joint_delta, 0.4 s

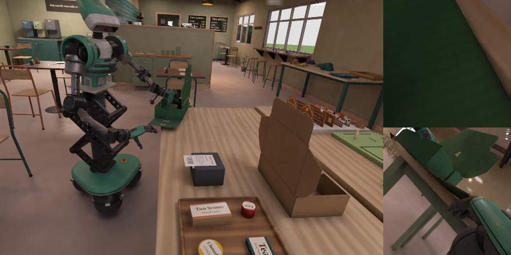R joints 9 24 16 68 103 -73 -104, 486 -311 740, 45 48 -76, 40 65 65, 96, tips 15 -12 123, 21 106 124, 4 106 126, -13 107 121, -28 104 102. L joints 40 35 -65 104 -20 -54 0, 578 102 841, 76 49 -43, -54 84 3, 0, tips 12 -35 124, 17 -47 124, 4 -48 124, -10 -43 56, -22 -42 51. Torso joints 254. Base. Camera 934 -1396 1315, -16 91 -39, 98 20 5

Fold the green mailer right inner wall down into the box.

R483526504581487502578500t500500500i500500500m500500500r500500500l500500500 L482490495481427508534500t506473489i503512495m501507495r500500500l500500500 B500500500
